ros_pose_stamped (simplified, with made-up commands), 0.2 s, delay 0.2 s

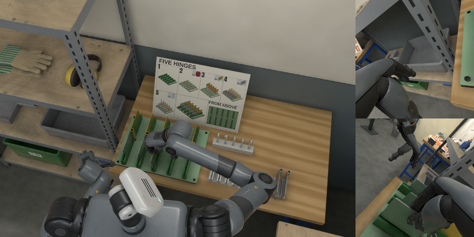R 453 33 125, 0 6 -100, 13 99 6, 0, tips 17 40 123, 24 54 125, 6 54 124, -14 43 56. L 386 295 56, 0 0 -100, -82 -57 0, 96, tips 17 13 122, 29 -106 123, 6 -107 125, -18 -107 121. Base. Camera -193 -179 1537, 50 8 -86, 11 -99 -3
right_pose: {position: {x: 0.4533, y: 0.0330, z: 0.1250}, orientation: {x: -0.065, y: -0.997, z: -0.030, w: 0.004}}
right_gripper: {position: 0.0000}
right_thumb: {thumb_x: 0.0167, thumb_y: 0.0404, thumb_z: 0.1231}
right_index: {index_x: 0.0241, index_y: 0.0538, index_z: 0.1252}
right_middle: {middle_x: 0.0056, middle_y: 0.0538, middle_z: 0.1240}
right_ring: {ring_x: -0.0136, ring_y: 0.0428, ring_z: 0.0564}
left_pose: {position: {x: 0.3858, y: 0.2945, z: 0.0559}, orientation: {x: -0.886, y: 0.464, z: 0.002, w: 0.001}}
left_gripper: {position: 0.0960}
left_thumb: {thumb_x: 0.0169, thumb_y: 0.0127, thumb_z: 0.1220}
left_index: {index_x: 0.0291, index_y: -0.1060, index_z: 0.1235}
left_middle: {middle_x: 0.0056, middle_y: -0.1069, middle_z: 0.1246}
left_ring: {ring_x: -0.0180, ring_y: -0.1070, ring_z: 0.1210}
base: {forward: 0.0000, left: 0.0000, turn_left: 0.000}

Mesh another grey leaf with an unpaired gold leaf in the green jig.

right_pose: {position: {x: 0.4547, y: 0.0326, z: 0.0996}, orientation: {x: -0.065, y: -0.997, z: -0.030, w: 0.004}}
right_thumb: {thumb_x: 0.0206, thumb_y: 0.0666, thumb_z: 0.1103}
right_index: {index_x: 0.0231, index_y: 0.0369, index_z: 0.1180}
right_middle: {middle_x: 0.0056, middle_y: 0.0414, middle_z: 0.1172}
right_ring: {ring_x: -0.0135, ring_y: 0.0429, ring_z: 0.0564}
left_pose: {position: {x: 0.3854, y: 0.2944, z: 0.0561}, orientation: {x: -0.886, y: 0.464, z: 0.002, w: 0.001}}
base: {forward: 0.0000, left: -0.0001, turn_left: 0.000}
